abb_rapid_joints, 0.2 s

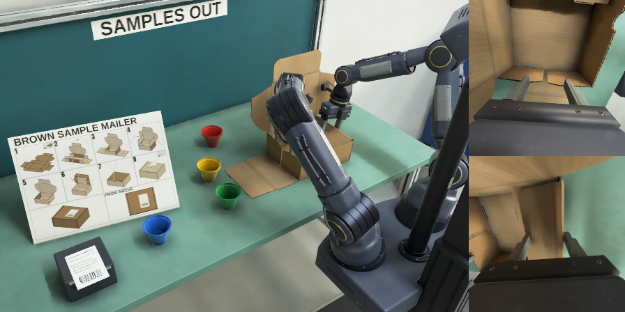R joints -31 28 -17 97 0 59 16, 455 -78 72, 0 21 -98, -1 -98 -21, 67. L joints 5 28 34 94 -35 75 -49, 451 120 97, 0 0 -100, -100 -1 0, 70. Torso joints 425. Base. Camera -478 917 923, 68 -44 -59, -53 -85 2
T_ROB_R: MoveAbsJ [-31.0,28.0,-17.3,96.5,0.4,58.6,15.7], vmax, fine, tool0;
T_ROB_R: g_MoveTo 67.1;
T_ROB_L: MoveAbsJ [4.7,28.3,34.1,94.3,-34.7,74.9,-48.7], vmax, fine, tool0;
T_ROB_L: g_MoveTo 70.2;
Set_torso [425.0];
Set_base [0.0,0.0,0.0];

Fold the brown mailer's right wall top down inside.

T_ROB_R: MoveAbsJ [-37.3,31.5,-20.1,94.9,-6.6,60.8,23.3], vmax, fine, tool0;
T_ROB_R: g_MoveTo 46.8;
T_ROB_L: MoveAbsJ [5.0,28.6,33.9,95.3,-34.9,73.7,-48.5], vmax, fine, tool0;
T_ROB_L: g_MoveTo 72.0;
